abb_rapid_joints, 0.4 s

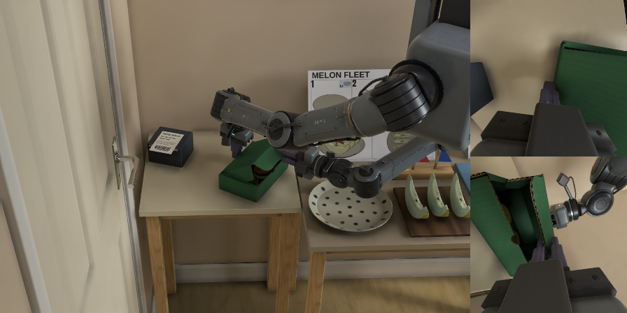R joints 3 2 -66 79 62 2 -78, 470 35 118, 100 7 -1, 1 0 100, 15. L joints 51 0 -33 37 -62 -57 -1, 620 56 60, 11 -13 -99, -99 -9 -9, 0. Torso joints 470. Base. Camera -412 1426 1289, 49 -65 -59, -80 -60 0
T_ROB_R: MoveAbsJ [2.8,1.9,-66.0,78.7,61.8,1.9,-77.6], vmax, fine, tool0;
T_ROB_R: g_MoveTo 15.5;
T_ROB_L: MoveAbsJ [51.0,0.1,-32.5,36.5,-62.4,-56.5,-1.1], vmax, fine, tool0;
T_ROB_L: g_MoveTo 0.0;
Set_torso [470.1];
Set_base [0.0,0.0,0.0];

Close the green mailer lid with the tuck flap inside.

T_ROB_R: MoveAbsJ [2.3,2.8,-64.0,86.1,58.1,-16.2,-83.6], vmax, fine, tool0;
T_ROB_R: g_MoveTo 14.8;
T_ROB_L: MoveAbsJ [51.0,0.1,-32.3,36.6,-62.8,-56.6,-1.0], vmax, fine, tool0;
